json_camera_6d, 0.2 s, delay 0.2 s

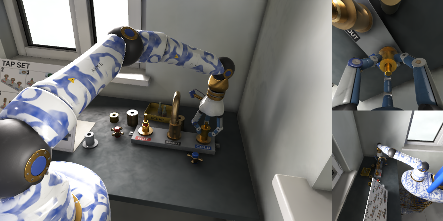R 148 74 846, -12 82 56, 95 -6 30, 31, tips 0 -22 146, 21 12 146, -20 12 146. Base. Camera 564, 6 -85 -52
{"arm": {"position": [0.148, 0.074, 0.846], "rotation": [-0.277, -0.571, 0.773, 0.953, -0.060, 0.297], "gripper": 0.031, "thumb": [0.000, -0.022, 0.146], "index": [0.021, 0.012, 0.146], "middle": [-0.020, 0.012, 0.146]}, "base": [0.000, 0.000, 0.000]}

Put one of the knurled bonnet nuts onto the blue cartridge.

{"arm": {"position": [0.147, 0.073, 0.847], "rotation": [0.556, -0.459, 0.693, 0.829, 0.364, -0.424], "gripper": 0.016, "thumb": [0.000, -0.013, 0.142], "index": [0.009, 0.005, 0.141], "middle": [-0.009, 0.005, 0.141]}, "base": [0.000, 0.000, 0.000]}
